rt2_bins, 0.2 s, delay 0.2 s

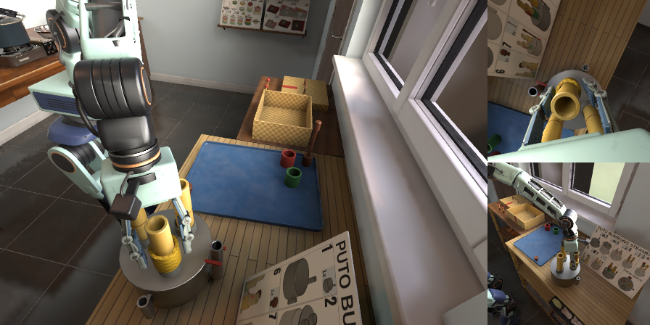R 471 -452 183, 12 -16 -98, -81 -59 0, 64. Base. Camera 634 -643 586, -12 75 -66, 98 20 6

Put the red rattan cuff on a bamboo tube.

0 128 128 159 128 128 128 137 128 128 128
